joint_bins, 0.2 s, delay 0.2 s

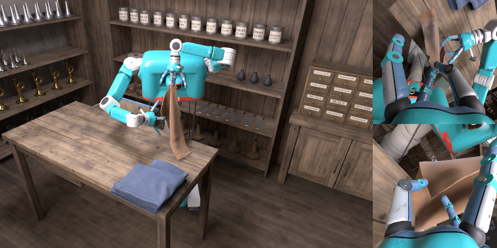R joints 49 32 -38 79 125 -100 -12, 375 -93 982, -68 66 -32, 58 76 30, 40, tips 0 -27 123, 96 0 109, 0 27 123, -97 0 108. L joints 112 31 -62 99 -74 96 71, 358 -15 1189, 16 -7 -98, 90 -40 18, 0, tips 0 5 125, 75 0 122, 0 -3 127, -75 0 122. Torso joints 463. Base. Camera 1809 -88 1774, -86 9 -50, 9 100 3

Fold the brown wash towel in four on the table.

127 127 128 129 127 129 129 81 128 128 128 128 128 128 128 128 128 128 128 128 128 128 128 128 128 128 128 0 128 128 128 128 128 128 128 128 128 128 128 128 128 128 128 128
